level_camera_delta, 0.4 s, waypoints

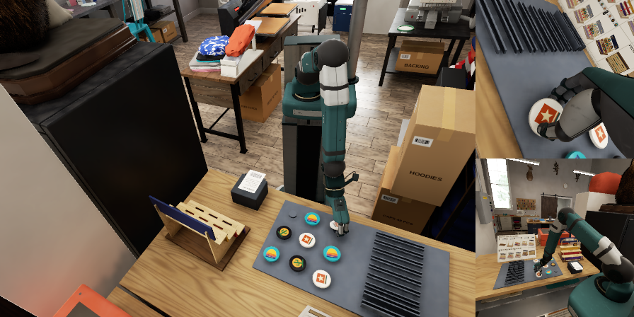R 253 936 591, 0 100 9, 2 9 -100, 35, tips 15 23 125, 24 72 125, 6 73 126. Base. Camera 1845, -9 68 73, 99 13 0

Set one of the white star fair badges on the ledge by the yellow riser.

R500493508493500500491t500504500i500492500m500498499 B500500500
